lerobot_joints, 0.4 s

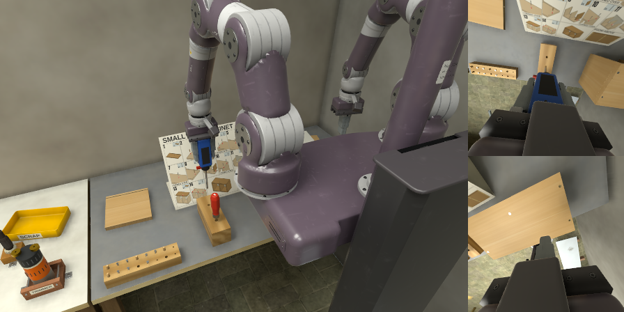R joints 16 9 56 90 -1 25 -3, 377 -278 1123, -1 0 -100, -21 -98 0, 0. L joints 7 19 50 84 1 27 -8, 429 230 1111, 1 -1 -100, 0 -100 1, 46. Torso joints 963. Base. Camera -354 410 1659, 77 -28 -57, -35 -94 -2
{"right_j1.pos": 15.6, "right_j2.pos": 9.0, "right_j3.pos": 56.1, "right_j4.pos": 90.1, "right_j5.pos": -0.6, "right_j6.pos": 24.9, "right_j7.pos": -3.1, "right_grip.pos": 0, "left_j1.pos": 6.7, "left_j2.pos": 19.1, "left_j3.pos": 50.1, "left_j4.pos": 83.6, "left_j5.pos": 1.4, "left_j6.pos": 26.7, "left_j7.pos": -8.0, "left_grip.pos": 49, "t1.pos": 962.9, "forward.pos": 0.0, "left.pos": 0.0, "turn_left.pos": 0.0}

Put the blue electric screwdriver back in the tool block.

{"right_j1.pos": 15.7, "right_j2.pos": 9.0, "right_j3.pos": 56.1, "right_j4.pos": 90.2, "right_j5.pos": -0.5, "right_j6.pos": 24.9, "right_j7.pos": -3.2, "right_grip.pos": 0, "left_j1.pos": 6.6, "left_j2.pos": 19.1, "left_j3.pos": 50.0, "left_j4.pos": 83.6, "left_j5.pos": 1.2, "left_j6.pos": 26.8, "left_j7.pos": -7.8, "left_grip.pos": 38, "t1.pos": 962.9, "forward.pos": 0.0, "left.pos": 0.1, "turn_left.pos": 1.4}
